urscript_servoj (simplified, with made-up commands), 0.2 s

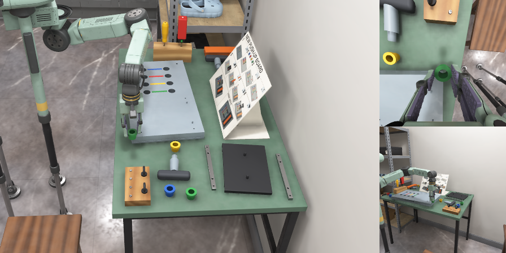R joints 25 107 92 91 73 88 -15, 401 -520 104, 0 -1 -100, -98 18 0, 36. Torso joints 607. Base. Camera 90 -1765 1197, 31 70 -64, 93 -35 6
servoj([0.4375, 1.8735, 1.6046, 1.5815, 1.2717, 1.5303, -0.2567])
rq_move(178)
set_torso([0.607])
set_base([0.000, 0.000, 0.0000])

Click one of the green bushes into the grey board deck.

servoj([0.2912, 1.8961, 1.5610, 1.7096, 1.2451, 1.5359, -0.2445])
rq_move(204)
